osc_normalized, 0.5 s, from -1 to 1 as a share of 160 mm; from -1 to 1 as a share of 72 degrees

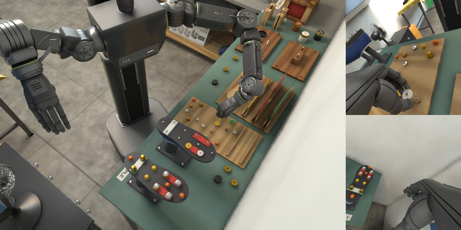R 434 -367 476, 0 0 -100, 100 0 0, 81, tips 13 -10 103, 18 89 104, 3 90 105, -11 90 102, -24 88 86. L 466 241 49, 0 0 -100, 23 97 0, 15, tips 12 -25 105, 20 -53 106, 5 -53 105, -8 -34 52, -18 -33 47. Base. Camera 891 -315 1015, -47 30 -83, 52 85 2

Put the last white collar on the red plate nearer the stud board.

[0.000, 0.000, 0.000, 0.000, 0.000, 0.000, -1.00, 0.000, 0.000, 0.000, 0.000, 0.000, 0.000, 0.000, 0.000, 0.000, 0.000, 0.000, 0.000, 0.000, 0.000, 0.000, 0.237, -0.368, 0.547, 0.006, 0.001, 0.167, 0.99, 0.000, 0.000, 0.000, 0.000, 0.000, 0.000, 0.000, 0.000, 0.000, 0.000, 0.000, 0.000, 0.000, 0.000, 0.000, 0.000, 0.000, 0.000]
